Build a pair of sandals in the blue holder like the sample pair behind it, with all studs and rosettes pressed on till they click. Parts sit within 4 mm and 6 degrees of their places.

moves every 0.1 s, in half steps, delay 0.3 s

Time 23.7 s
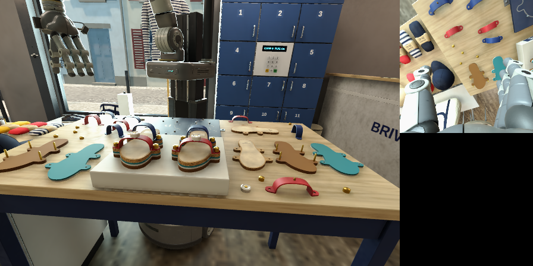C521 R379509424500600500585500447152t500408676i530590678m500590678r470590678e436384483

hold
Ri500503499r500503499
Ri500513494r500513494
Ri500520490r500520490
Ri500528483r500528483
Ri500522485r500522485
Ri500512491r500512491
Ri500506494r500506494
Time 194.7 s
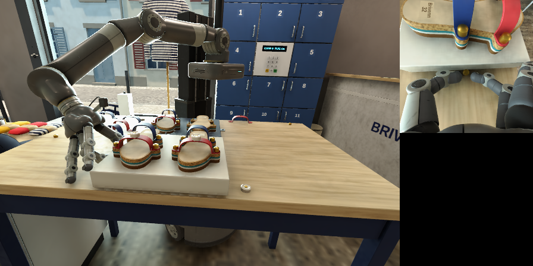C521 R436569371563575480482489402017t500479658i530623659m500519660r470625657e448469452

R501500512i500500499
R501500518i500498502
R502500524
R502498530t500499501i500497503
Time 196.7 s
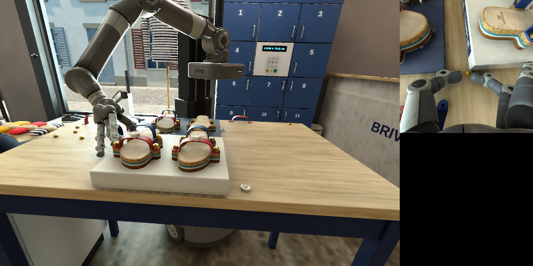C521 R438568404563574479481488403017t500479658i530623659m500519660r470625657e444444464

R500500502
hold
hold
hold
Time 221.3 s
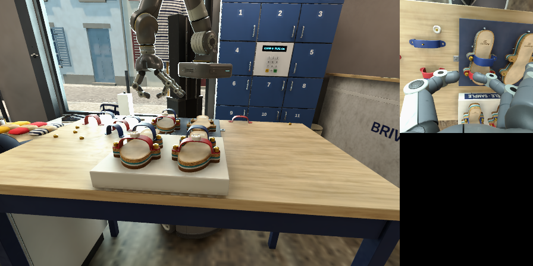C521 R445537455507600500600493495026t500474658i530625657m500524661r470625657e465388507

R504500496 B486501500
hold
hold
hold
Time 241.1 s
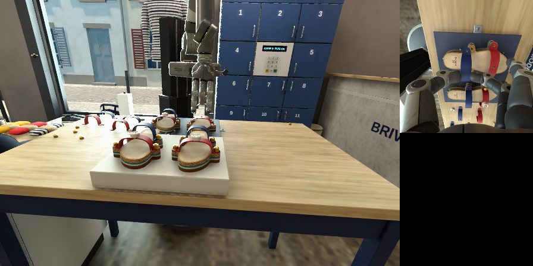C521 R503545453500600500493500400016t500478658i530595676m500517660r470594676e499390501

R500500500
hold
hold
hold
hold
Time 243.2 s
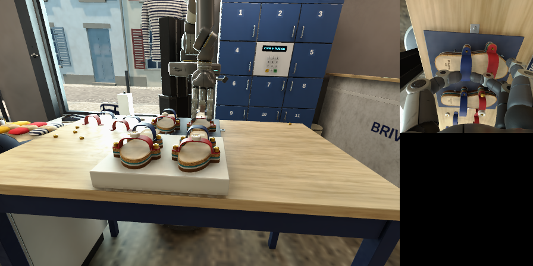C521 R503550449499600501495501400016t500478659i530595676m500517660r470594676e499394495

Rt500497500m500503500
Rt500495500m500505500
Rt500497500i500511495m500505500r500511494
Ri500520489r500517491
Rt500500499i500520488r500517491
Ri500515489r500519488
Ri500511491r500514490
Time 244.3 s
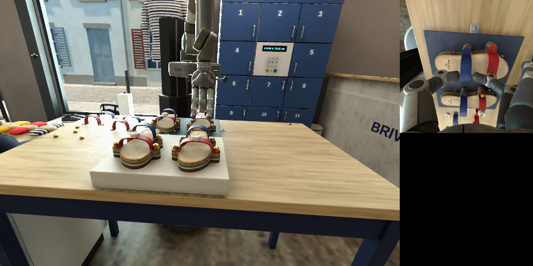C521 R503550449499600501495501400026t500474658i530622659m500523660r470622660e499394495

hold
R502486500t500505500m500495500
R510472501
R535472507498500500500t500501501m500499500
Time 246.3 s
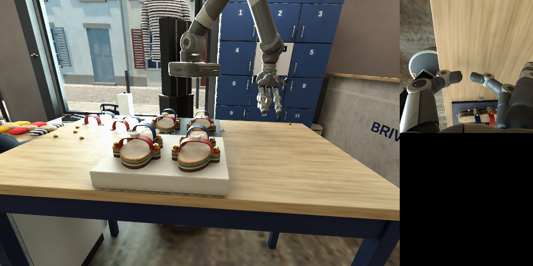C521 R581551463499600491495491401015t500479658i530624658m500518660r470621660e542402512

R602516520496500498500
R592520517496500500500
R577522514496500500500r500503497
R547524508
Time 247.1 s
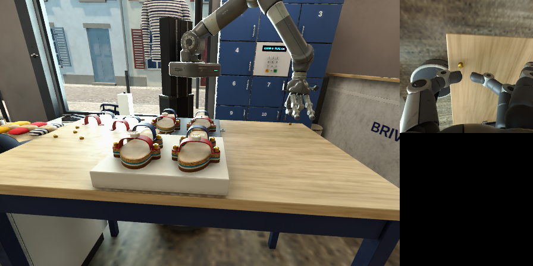C521 R616560470498599487494486401016t500479658i530624658m500518660r470618663e563420520

Rr500503497
hold
hold
hold
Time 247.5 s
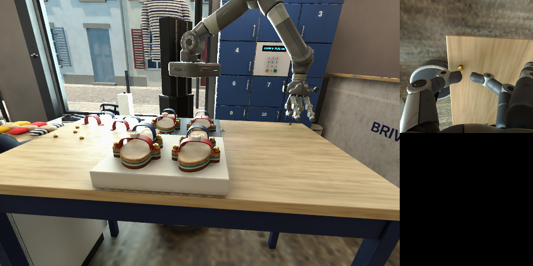C521 R616561470499599486494486401016t500479658i530624658m500518660r470623658e563420519

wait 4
R498514504
R499528508500500498500
R501534510
R500530506
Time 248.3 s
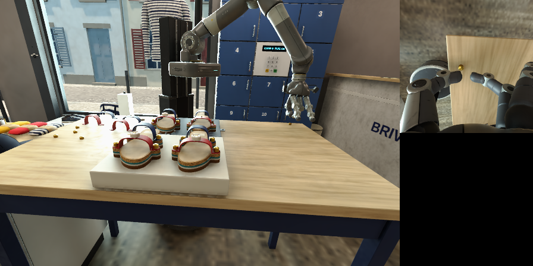C521 R616561470499599486494486401016t500479658i530624658m500518660r470624657e563420519

R500522502
R498512500
R498506500
hold
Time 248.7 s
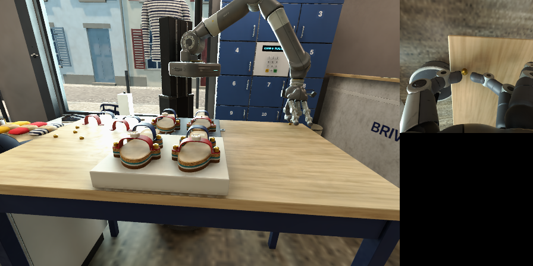C521 R616568471499599486494486401016t500479658i530624658m500518660r470624657e566424519

hold
Rt500505500m500496500
Rm500495500
Rt500505500
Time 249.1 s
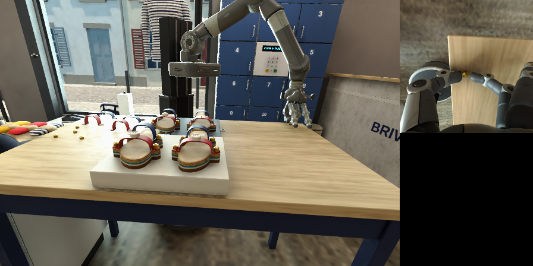C521 R616569471499599486494486401016t500479658i530624658m500518660r470624657e566425519

Rt500504500m500495500
Rt500504500m500495500
Rt500500498i500500499m500497498r500499501
Rt500503497i500497502m500493496r500493506
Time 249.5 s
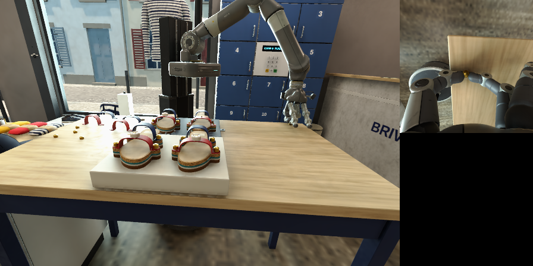C521 R616569471499599486494486401007t500484658i530624658m500514660r470624657e566424519

Rt500504496i500493506m500490494
Ri500493506m500491495r500492506
Rt500506497i500494504m500490495r500492506
Ri500494504r500492506
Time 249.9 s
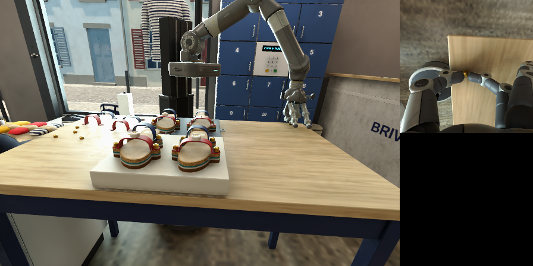C521 R616569471499599486494486401007t500483658i530617664m500513660r470620661e566424519

Ri500495503r500492505
Ri500493504m500490494r500492505
R500498500i500493504r500492505
R500492500i500493504r500492505
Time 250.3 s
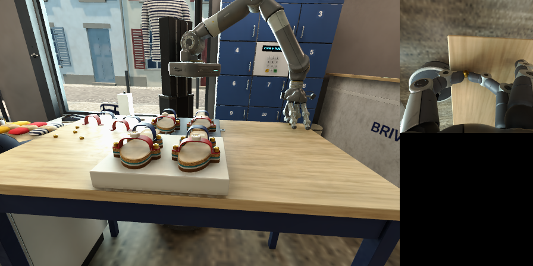C521 R616569471499599486494486401006t500483658i530610669m500513660r470611668e566424519

R498484498i500493503r500492505
R482474495
R463468493i500495502e471464494
R439466487i500496502r500499500e461454489
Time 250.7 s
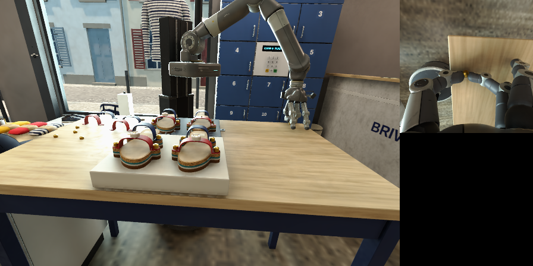C521 R616567471500599486494486401006t500483658i530601673m500513660r470601674e565423519

R416470481e455450486
R404476478e450452482
R402480478r500498501e450458482
R402482478500500502500e450462482
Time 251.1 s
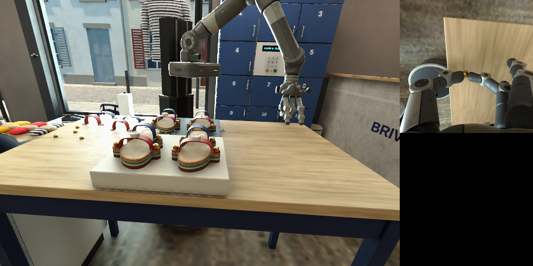C521 R603560469500599486494486401006t500483658i530596676m500513660r470598675e557413517

R402484480
R402486480
R402486478
R402484478
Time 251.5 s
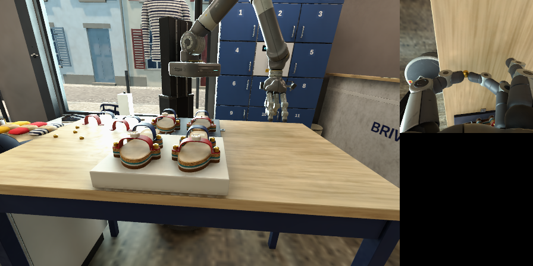C521 R581556464500599486494486401006t500483658i530595676m500513660r470596676e546404513

R402484478
R402486478
R402486478
R402486478
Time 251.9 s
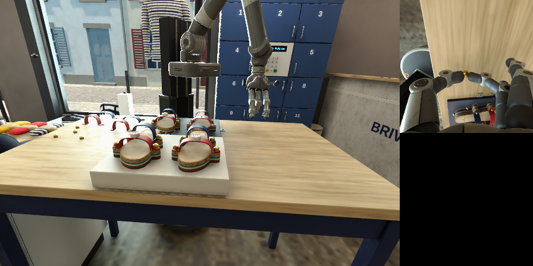C521 R559553459500599486494486401006t500483658i530595676m500513660r470596676e533398509

R402486478500498500500
R402488478
R402490478
R410494481
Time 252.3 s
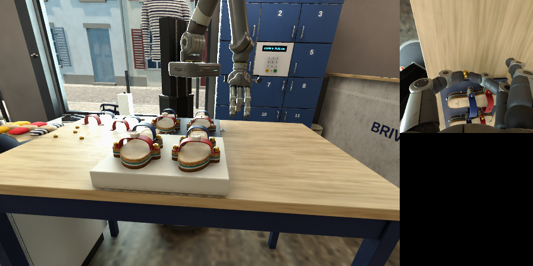C521 R537550454500599486495486401006t500483658i530595676m500513660r470596676e519393505

R422498484500502502500
R449508488
R473514492
R490512497
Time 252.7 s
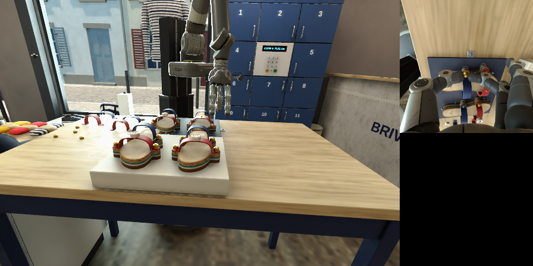C521 R517548449500599486495486401006t500483658i530595676m500513660r470596676e506391501

hold
hold
hold
hold
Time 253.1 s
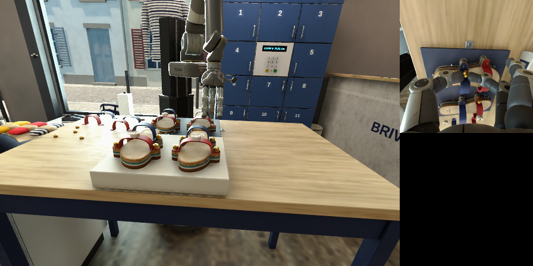C521 R513551448499599486495486401006t500483658i530595676m500513660r470596676e505392499

hold
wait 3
R502518500
R502534500
R502532500
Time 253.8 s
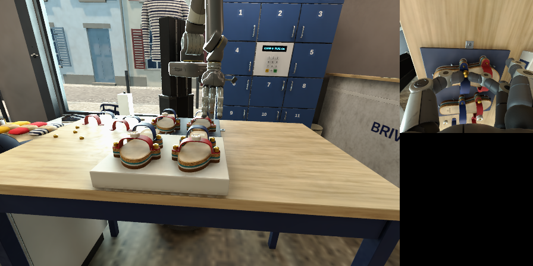C521 R514550448499599486495486401006t500483658i530595676m500513660r470596676e505392499

R500520500
R500512502
R500510500
hold
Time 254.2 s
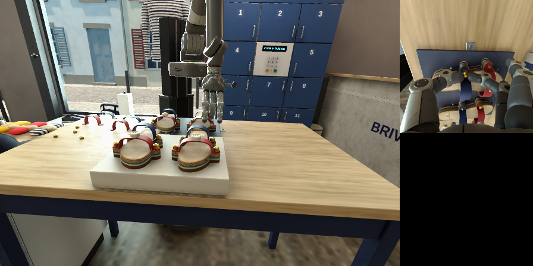C521 R514556448499599486495486401006t500483658i530595676m500513660r470596676e508396494

hold
hold
Rt500505498m500492496
Rt500502499m500497499
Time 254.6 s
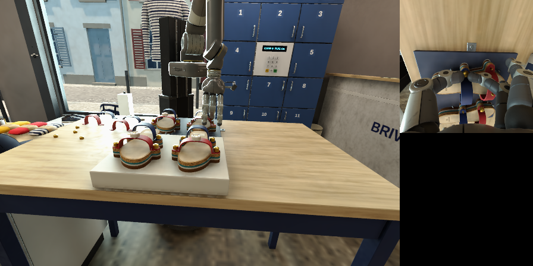C521 R514558448499599486495486401006t500483658i530595676m500513660r470596676e508397493

Rt500499500m500501500
Rt500498500m500502500
Rt500496500m500504500
Rt500496500i500504498m500505500r500504498
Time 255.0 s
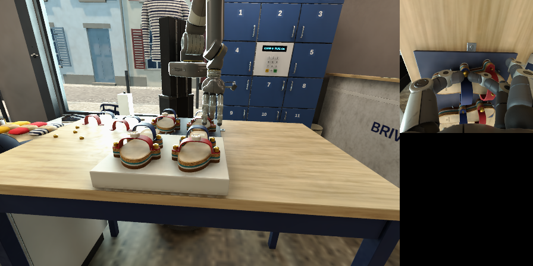C521 R514558448499599486495486401006t500483658i530595676m500513660r470596676e508397493

Ri500516491r500516491
Ri500520489r500517490
Ri500520488r500516490
Ri500515489r500514490
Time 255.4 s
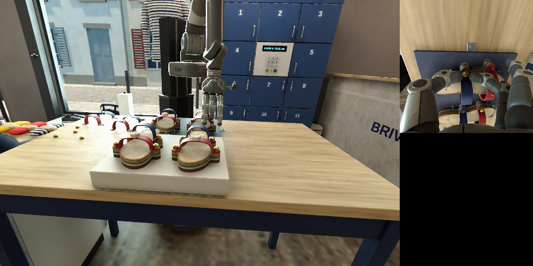C521 R514558448499599486495486401015t500479658i530600674m500517660r470601674e508397493

Rr500512491
Ri500505496r500508493
Rt500501500i500505496
R500498500i500505496r500503497
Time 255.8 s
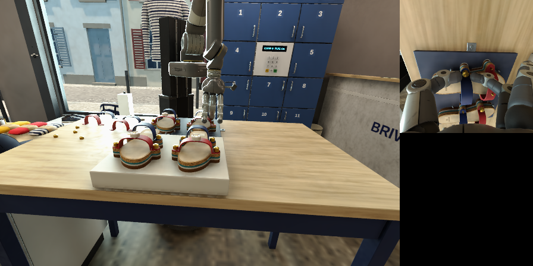C521 R514558448499599486495486401016t500479658i530619662m500518660r470620661e508397493

R500484500r500505496
R498464500
R492444499r500503497
R486434497
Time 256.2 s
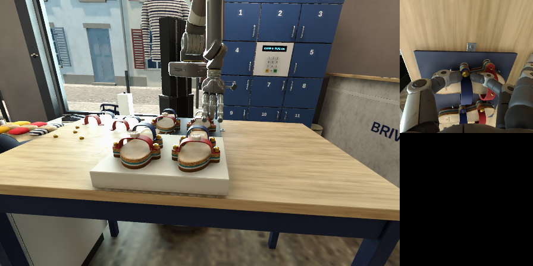C521 R514557448499599486495486401015t500480658i530624658m500518660r470622660e508396494

R475436492
R465444487
R452456482
R442464481
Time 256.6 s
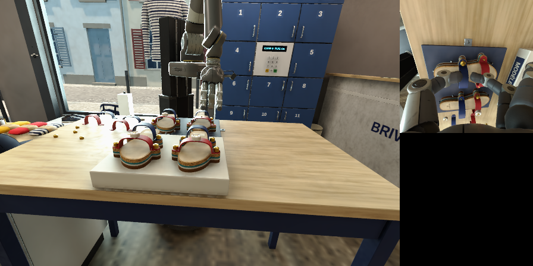C521 R511543448499599486495486401015t500480658i530625657m500518660r470625657e501388505

R432474477
R422484476
R411496471
R405502469
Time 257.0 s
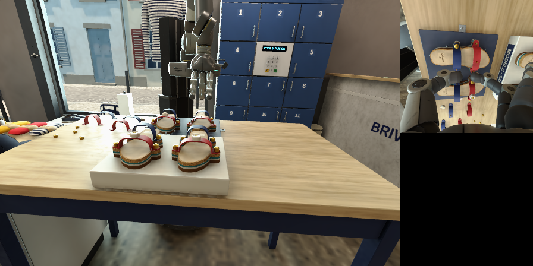C521 R498535443499599486495486401015t500480658i530625657m500518660r470625657e493385509

R401508468
R399510468
R399510468e444520472
R397510466
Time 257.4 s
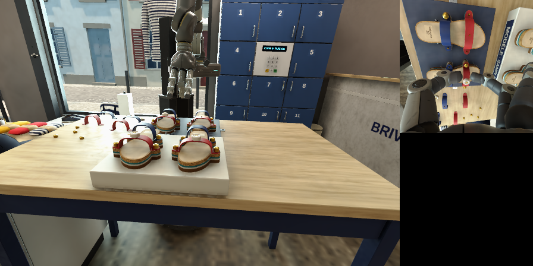C521 R477535437499599486495486401015t500480658i530625657m500518660r470625657e484387505

R397510466
R399510468
R401510468
R399510468
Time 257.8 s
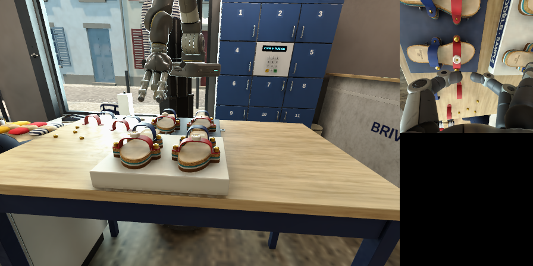C521 R454537429499599486495486401015t500480658i530625657m500518660r470625657e471392499

R397510468
R397510468
R399512468
R399512468
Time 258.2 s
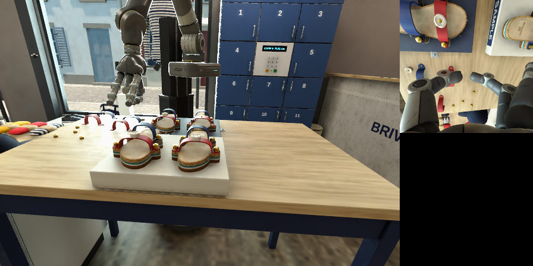C521 R432540422500599486495486401015t500480658i530625657m500518660r470625657e459399493

R401518468
R403524470
R412532473
R424538476
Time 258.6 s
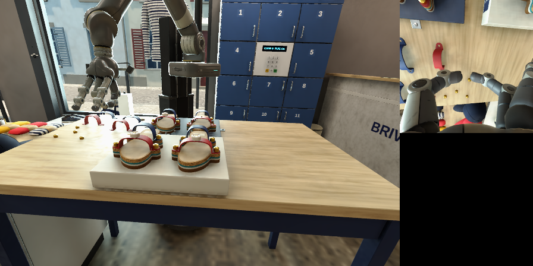C521 R409543415500599487495487401015t500480658i530625657m500518660r470625657e447409488

R444546480
R463552487
R481552493
R494544498
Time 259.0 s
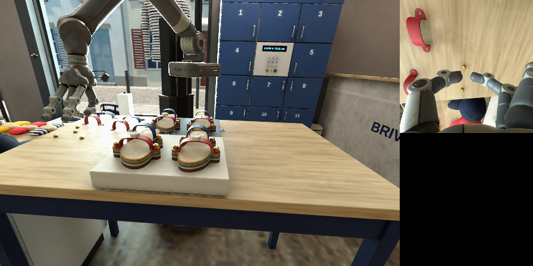C521 R392551409500599487495487401015t500480658i530625657m500518660r470625657e437423483

R500524500
R500506500
hold
hold
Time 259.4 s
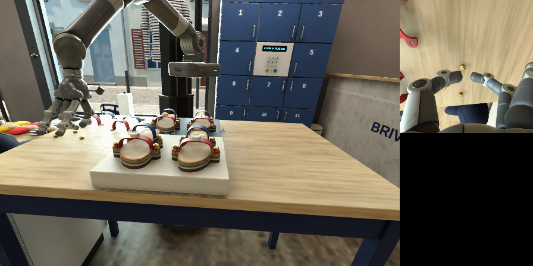C521 R389560408499599486495486401015t500480658i530625657m500518660r470625657e434430481

hold
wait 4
R500514502
R498530502
R498536502
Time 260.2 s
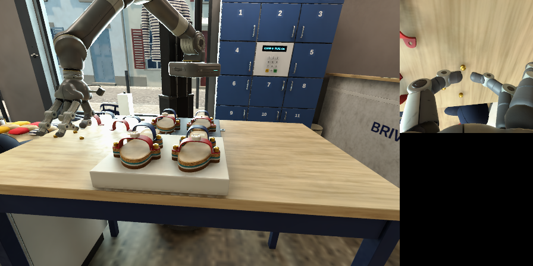C521 R389560408499599486495486401015t500480658i530625657m500518660r470625657e434430481

R498530502
R500522502
R500512500500500500500
hold
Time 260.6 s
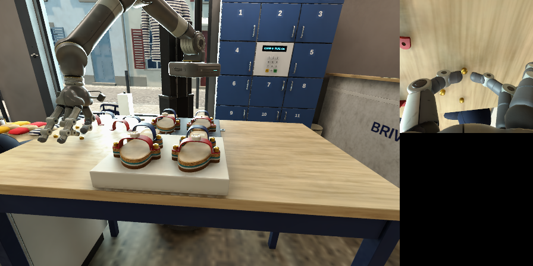C521 R389567409499599486495486401015t500480658i530625657m500518660r470625657e432434479

hold
Rt500504500m500496500
Rt500505500m500495500
Rt500505500m500495500
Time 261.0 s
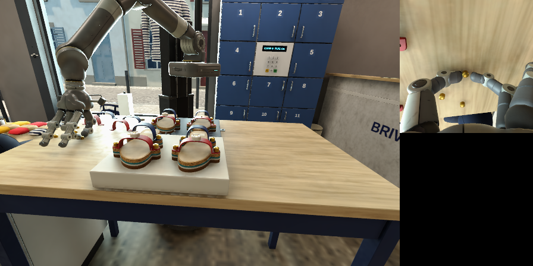C521 R389569409499599486495486401015t500480658i530625657m500518660r470625657e432435479

Rt500504500m500495500
Rt500501500m500498500
Rt500501498i500498501m500496497r500498501
Rt500503497i500494505m500493495r500493506
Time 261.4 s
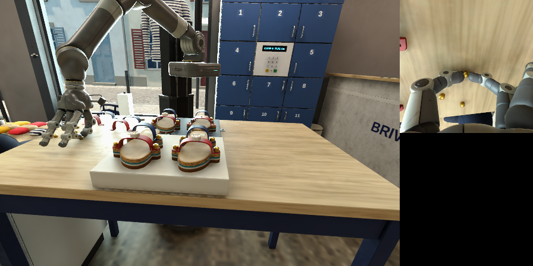C521 R389569409499599486495486401007t500484658i530625657m500514661r470625657e432435479

Rt500505496i500493506m500490494r500493506
Ri500492506r500492506
Rt500506497i500492506m500490495r500492506
Ri500492506r500492506
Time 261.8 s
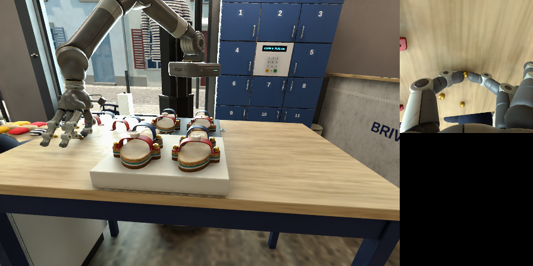C521 R389569409499599486495486401007t500483658i530620661m500514660r470620661e432435479

Ri500492505r500492505
Ri500492505r500492505
Ri500492505r500492505
R500492500i500492505r500492505
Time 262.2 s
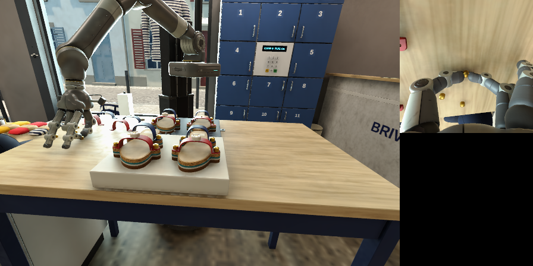C521 R389569409499599486495486401007t500483658i530611668m500513660r470610668e432435479

R502482500i500492505r500492504
R506464502i500493504r500493503
R512448505
R527442512i500498501r500496502
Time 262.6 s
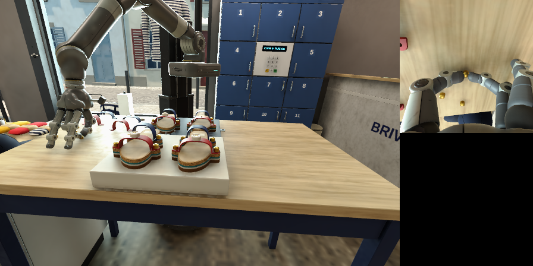C521 R389567409499599486495486401007t500483658i530601674m500513660r470601674e433434479

R542446519
R558454523
R570462528
R585470533
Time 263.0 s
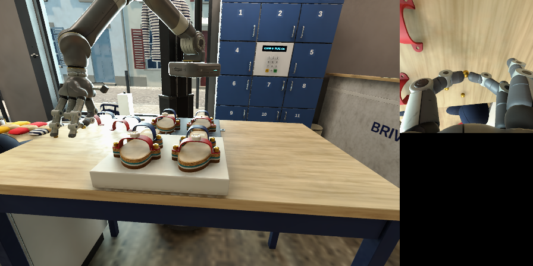C521 R395555411499599486495486401006t500484658i530597676m500513660r470595676e438423483

R593476539
R598482540
R598488540
R598490540
